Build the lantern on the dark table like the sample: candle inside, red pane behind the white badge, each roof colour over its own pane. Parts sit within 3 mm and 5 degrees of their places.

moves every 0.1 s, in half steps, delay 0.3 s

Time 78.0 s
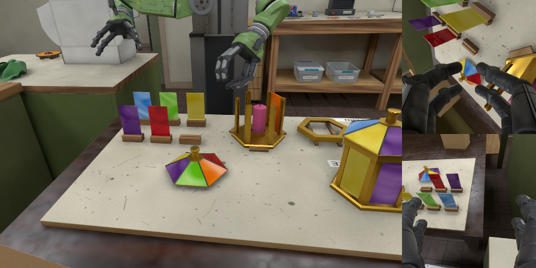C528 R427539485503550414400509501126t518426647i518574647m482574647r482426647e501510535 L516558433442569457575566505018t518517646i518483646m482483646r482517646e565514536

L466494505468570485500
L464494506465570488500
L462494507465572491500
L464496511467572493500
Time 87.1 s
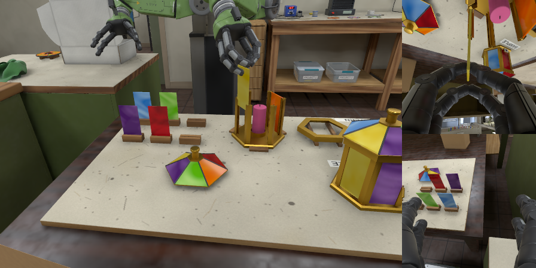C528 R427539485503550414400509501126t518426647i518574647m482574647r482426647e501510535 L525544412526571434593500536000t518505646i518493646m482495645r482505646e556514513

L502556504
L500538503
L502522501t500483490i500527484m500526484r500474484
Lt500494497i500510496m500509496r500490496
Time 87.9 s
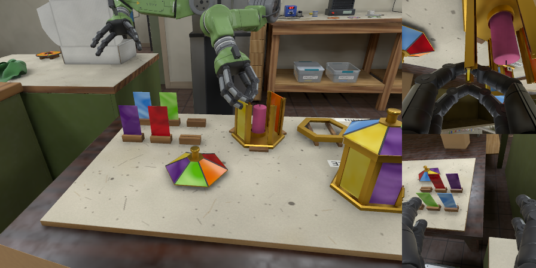C528 R427539485503550414400509501126t518426647i518574647m482574647r482426647e501510535 L526565412525571434593500536000t518506646i518493646m482495646r482505646e557517514

Lt500505500i500495500m500495500r500506500
L502498501t500508500i500493500m500493500r500507500
Lt500506501i500495501m500493501r500507501
hold
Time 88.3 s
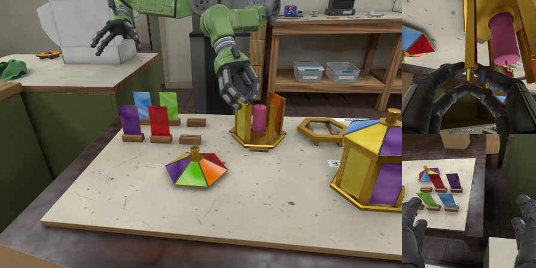C528 R427539485503550414400509501126t518426647i518574647m482574647r482426647e501510535 L526565412525571434593500536003t518508646i518489646m482492646r482508646e557517514

hold
Lt500501500
Lm500499500
hold
hold
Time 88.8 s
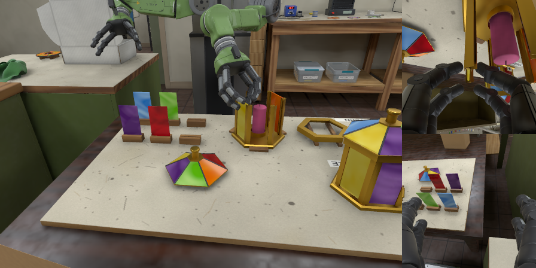C528 R427539485503550414400509501126t518426647i518574647m482574647r482426647e501510535 L526565412525571434593500536016t518516646i518484647m482485647r482515647e557517514

L500482500
L499468502
L485466503503498505500
L470474504511492512500m500499500r500501500
L458486503519486524500
L452500504527480533500
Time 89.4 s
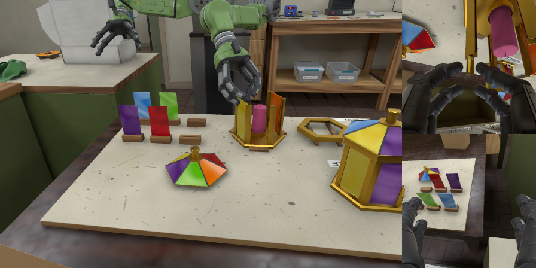C528 R427539485503550414400509501126t518426647i518574647m482574647r482426647e501510535 L525561412525571434593500536016t518516646i518484647m482484647r482515647e557516514

L451504502533476539500
L449504504534476540500t500501500i500499500r500501500
L449502507533476539500
L449500507531478540500
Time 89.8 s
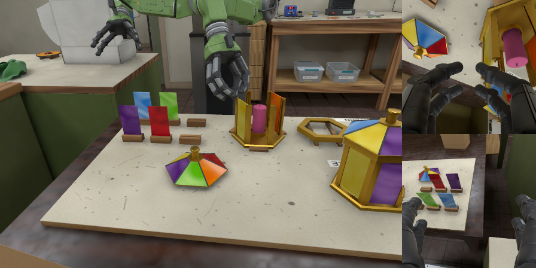C528 R427539485503550414400509501126t518426647i518574647m482574647r482426647e501510535 L516559413517584448587512547017t518516646i518484647m482484647r482516647e552514508

L449500507531478540500
L447500507531476540500m500499500
L447500507534476540500
L448498505533476541500
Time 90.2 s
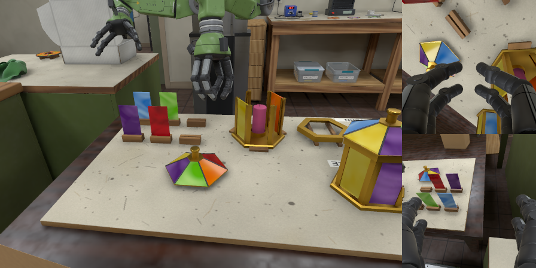C528 R427539485503550414400509501126t518426647i518574647m482574647r482426647e501510535 L504560414497596471573521565018t518517646i518483647m482483647r482517647e547509498

L446496504531478540500
L446498504531478540500
L446496504531476540500
L446494504531476540500
